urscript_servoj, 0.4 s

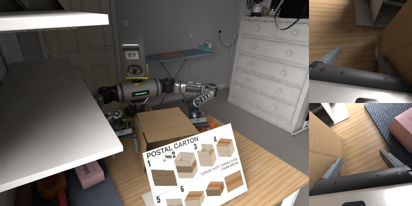R joints 71 56 -72 134 43 -87 77, 453 -190 815, 67 -1 -74, -6 -100 -4, 110. L joints 78 66 -79 126 51 -67 60, 490 224 815, 67 -11 -74, -12 -99 4, 110. Torso joints 230. Base. Camera 1261 -309 1495, -85 30 -44, 34 94 -2
servoj([1.2332, 0.9797, -1.2574, 2.3370, 0.7446, -1.5263, 1.3502]) # right
rq_move(0) # right
servoj([1.3589, 1.1445, -1.3855, 2.1954, 0.8910, -1.1616, 1.0484]) # left
rq_move(1) # left
set_torso([0.230])
set_base([0.000, 0.000, 0.0000])

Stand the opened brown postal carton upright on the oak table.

servoj([1.1327, 1.0126, -1.3288, 2.4160, 0.2964, -1.4524, 1.4372]) # right
servoj([1.2224, 1.2047, -1.3853, 2.2952, 0.4319, -1.0246, 1.2677]) # left
rq_move(0) # left
